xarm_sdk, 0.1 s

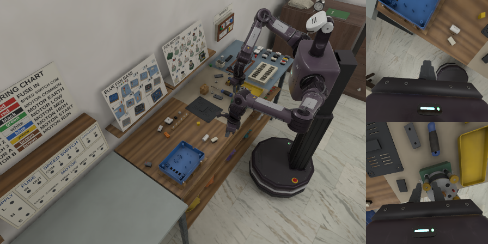R 455 -110 146, 0 0 -100, -67 -74 0, 29. L 512 375 237, 20 6 -98, -7 -99 -8, 0. Base. Camera 562 1321 1440, 14 -64 -76, -99 -14 -6
right.set_servo_cartesian([454.5, -109.9, 145.8, -179.9, -0.2, -42.0])
right.set_gripper_position(223)
left.set_servo_cartesian([511.9, 375.0, 237.0, -175.3, -11.0, -5.2])
left.set_gripper_position(0)
base.move(0.0, 0.0, 0.0)

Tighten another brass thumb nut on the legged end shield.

right.set_servo_cartesian([454.3, -109.4, 146.2, -180.0, -0.1, -17.5])
left.set_servo_cartesian([511.7, 375.2, 237.0, -175.3, -11.0, -5.2])
base.move(0.0, -0.1, 0.0)
